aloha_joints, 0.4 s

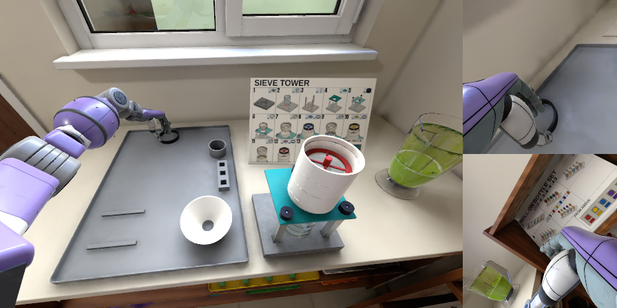R joints -38 16 4 130 67 41 43, 264 -315 94, 98 21 0, 21 -98 0, 96, tips 15 -12 123, 21 106 124, 4 106 125, -13 107 122. L joints 74 53 -25 46 79 -56 -27, 600 522 51, 4 -14 -99, -100 0 -4, 32, tips 15 -23 125, 21 -70 126, 4 -71 126, -13 -71 122. Torso joints 396. Base. Head 24 43. Camera 173 34 501, 66 30 -69, 41 -91 0
[1.288, 0.929, -0.438, 0.801, 1.378, -0.986, -0.475, 0.33, 0.015, -0.023, 0.125, 0.021, -0.070, 0.126, 0.004, -0.071, 0.126, -0.013, -0.071, 0.122, -0.663, 0.277, 0.078, 2.276, 1.165, 0.718, 0.745, 1.00, 0.015, -0.012, 0.123, 0.021, 0.106, 0.124, 0.004, 0.106, 0.125, -0.013, 0.107, 0.122, 0.396, 0.000, 0.000, 0.000, 0.420, 0.758]

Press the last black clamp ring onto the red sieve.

[1.308, 0.904, -0.438, 0.741, 1.375, -0.971, -0.514, 0.34, 0.015, -0.023, 0.125, 0.021, -0.071, 0.126, 0.004, -0.071, 0.125, -0.013, -0.071, 0.122, -0.662, 0.277, 0.078, 2.276, 1.165, 0.718, 0.745, 1.00, 0.015, -0.012, 0.123, 0.021, 0.106, 0.124, 0.004, 0.106, 0.125, -0.013, 0.107, 0.122, 0.396, 0.000, 0.000, 0.000, 0.420, 0.758]
